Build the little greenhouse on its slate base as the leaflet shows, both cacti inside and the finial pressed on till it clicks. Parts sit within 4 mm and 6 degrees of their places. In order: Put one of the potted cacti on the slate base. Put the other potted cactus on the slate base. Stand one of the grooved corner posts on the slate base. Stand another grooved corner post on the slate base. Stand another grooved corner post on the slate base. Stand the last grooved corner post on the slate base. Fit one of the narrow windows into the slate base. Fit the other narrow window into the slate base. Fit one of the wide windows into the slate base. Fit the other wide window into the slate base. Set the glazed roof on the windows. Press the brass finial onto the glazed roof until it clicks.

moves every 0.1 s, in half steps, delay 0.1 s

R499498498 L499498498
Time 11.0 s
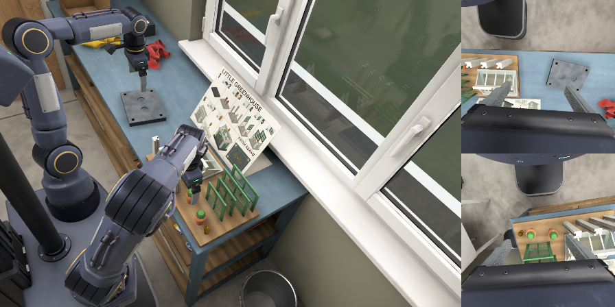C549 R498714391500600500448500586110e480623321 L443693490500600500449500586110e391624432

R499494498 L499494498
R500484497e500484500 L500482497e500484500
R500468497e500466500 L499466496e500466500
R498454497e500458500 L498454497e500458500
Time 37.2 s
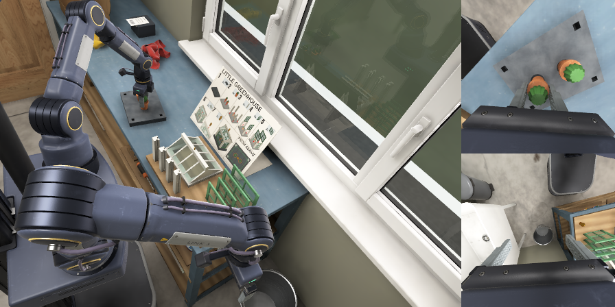C549 R532688315500600500457500590110e461597302 L439756530499600500519500598040e406637492

hold
hold
hold
L500498497
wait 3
L499500499
L497504497
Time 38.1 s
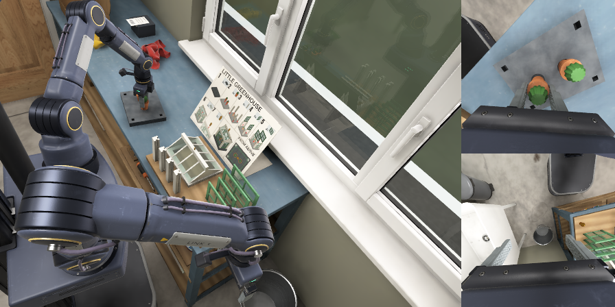C549 R532688315500600500457500590110e461597302 L439756530499600500519500598040e406638492

L497508497
L499510499
L499508499
L499508499
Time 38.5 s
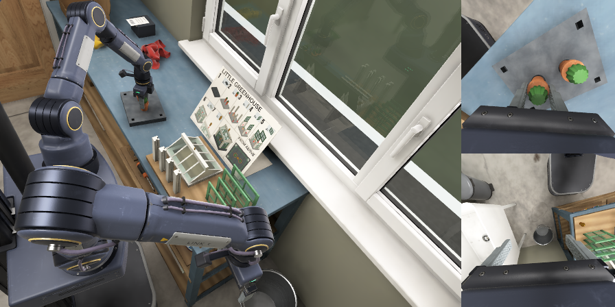C549 R532688315500600500457500590110e461597302 L439759530499600500519500598040e407639493

L499506499
hold
hold
L499498499500500500512
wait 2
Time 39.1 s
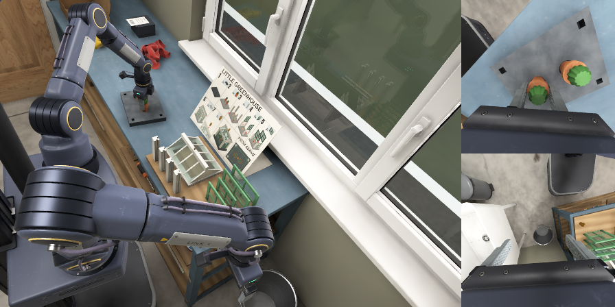C549 R532688315500600500457500590110e461597302 L439760530499600500519500598040e407640493

hold
hold
hold
L499496499
L499478499
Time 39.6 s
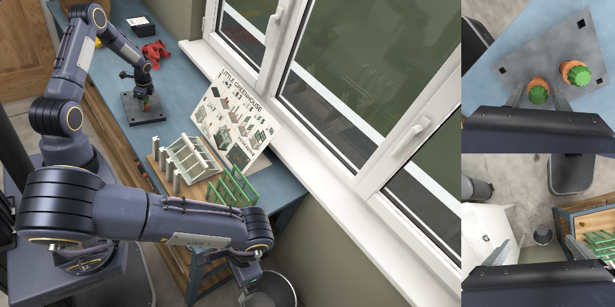C549 R532688315500600500457500590110e461597302 L439760530499600500519500598052e407640493

L500456497500500500483
L501430493500498500500
L504414484500496500500
L515426455500486500500
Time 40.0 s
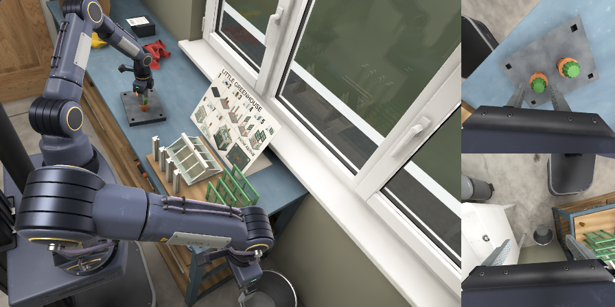C549 R532688315500600500457500590110e461597302 L439746528499600500518500598035e405630488

L525448425500478500500
L529464410500472500500
L531474408499472499500e510458462
L531476406499472499500e512464463
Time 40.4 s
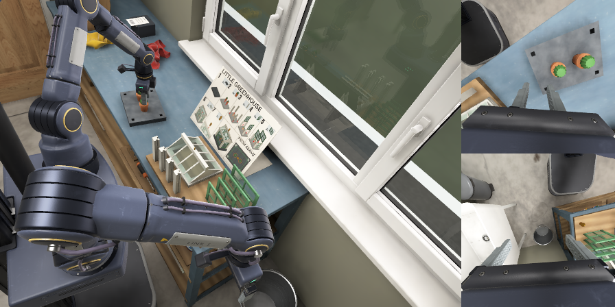C549 R532688315500600500457500590110e461597302 L446737510500600500498500600035e407618478

L531476406500472500500e515464461
L532474404500470500500
L531474406497470500500
L531476406497470500500
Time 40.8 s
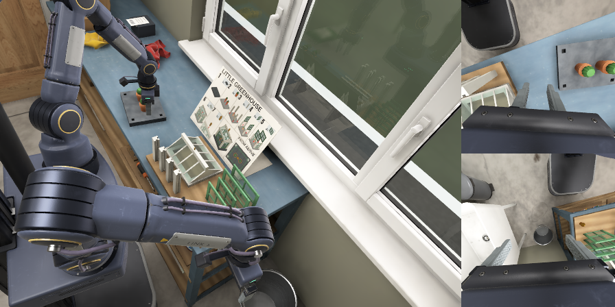C549 R532688315500600500457500590110e461598302 L453732490500600500477500597035e410611469

L531476406500470500500
L531476406500472500500
L532474404499472499500
L531478408499472499500
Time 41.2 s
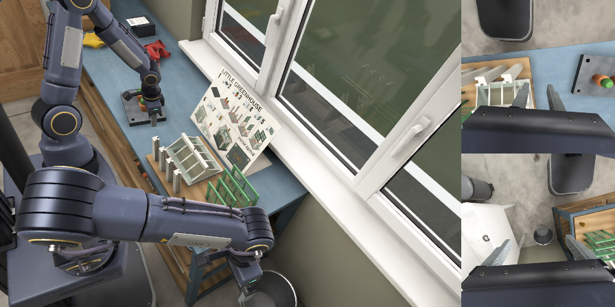C549 R532688315500600500457500590110e461598302 L460727469500600500456500590035e414605461

L526486415500472500500
L516510445500482500500
L506530480
L499524499
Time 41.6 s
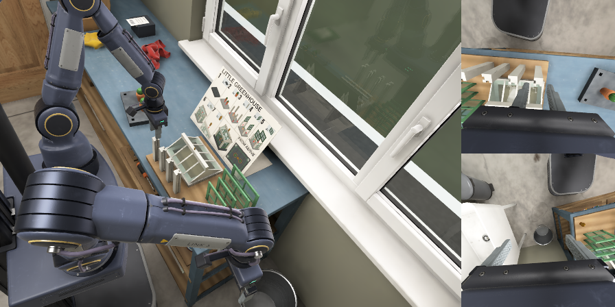C549 R532688315500600500457500590110e461598302 L464728457500600501444499583035e420605457

hold
hold
hold
hold
